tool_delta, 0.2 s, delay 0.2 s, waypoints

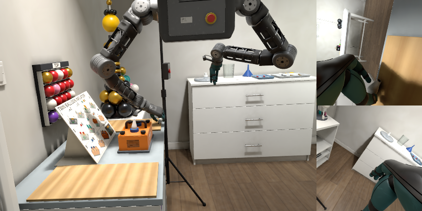R 341 222 1590, 0 100 0, 7 0 100, 96, tips 15 -12 123, 21 106 124, 4 106 125, -13 107 122. L -15 445 1557, 20 75 63, -95 0 30, 17, tips 15 -25 125, 15 -69 126, 6 -43 74, -10 -40 66. Base. Camera 476, -1 22 98, 100 6 0

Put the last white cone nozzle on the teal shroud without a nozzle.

R501500499500500499500 L502501503500500500483t500492500i500510500m500500500r500500499 B500500500
